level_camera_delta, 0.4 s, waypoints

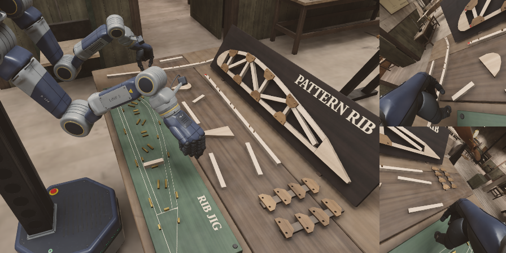R -8 576 603, -1 100 0, 83 1 -56, 14, tips 15 26 125, 15 67 125, 7 44 74, -10 40 66, -22 38 59. L -209 581 1169, 0 100 0, -63 0 -78, 17, tips 15 -24 124, 16 -69 125, 6 -44 74, -10 -40 66, -22 -39 60. Base. Camera 659, -1 62 78, 100 2 0

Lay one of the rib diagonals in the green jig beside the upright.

R600500500501444499502t500499500i500501500m500500500r500500500l500500500 L500500500499501500499t500500500i500500500m500500499r500500499l500500500 B499500500
